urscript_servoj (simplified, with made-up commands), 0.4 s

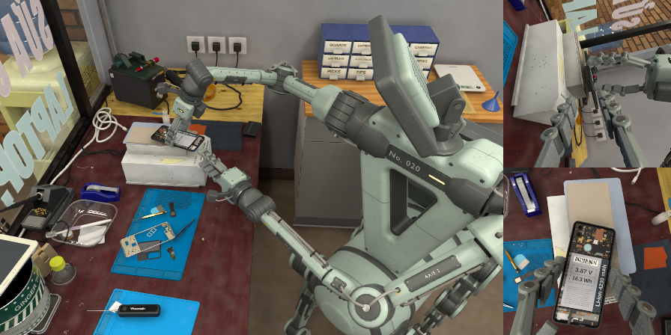R joints -52 64 75 119 -117 105 62, 324 -625 167, 16 -36 -92, -91 -41 0, 69. L joints 48 -19 -87 76 51 -6 86, 317 -501 139, -3 -100 -1, 0 -1 100, 34. Torso joints 254. Camera 790 231 910, -49 -55 -68, -75 66 0
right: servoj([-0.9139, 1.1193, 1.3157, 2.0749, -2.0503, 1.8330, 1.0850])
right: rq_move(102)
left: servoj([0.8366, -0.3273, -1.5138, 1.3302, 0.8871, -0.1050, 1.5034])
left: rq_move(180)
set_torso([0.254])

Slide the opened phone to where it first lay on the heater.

right: servoj([-0.8708, 1.1583, 1.2898, 1.8617, -2.0431, 1.7019, 0.7494])
right: rq_move(124)
left: servoj([0.7668, -0.1524, -1.4279, 1.5901, 0.8353, -0.2235, 1.4997])
left: rq_move(92)
